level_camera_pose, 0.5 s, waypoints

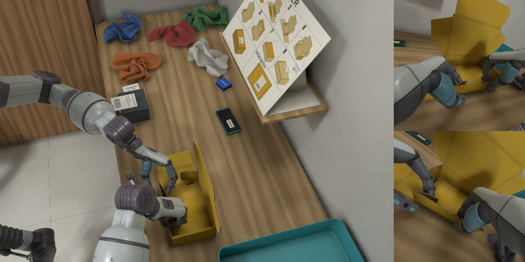R -98 1192 571, -12 99 -3, 96 13 25, 0, tips 21 49 152, 28 66 153, 6 67 154. L -134 1189 694, 9 70 -71, -98 -7 -20, 34, tips 21 -31 153, 30 -85 154, 6 -85 154. Base. Camera 1239, 0 78 63, 100 0 0
R475798393488599497596513525000t500500500i500500500m500500500 L467797423509570429402493480034t500500500i500500500m500500500 B500500500

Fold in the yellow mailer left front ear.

R475800393487599496596514525000t504530486i500483492m500489494 L469798430509571430401498485033i499502500m500499500
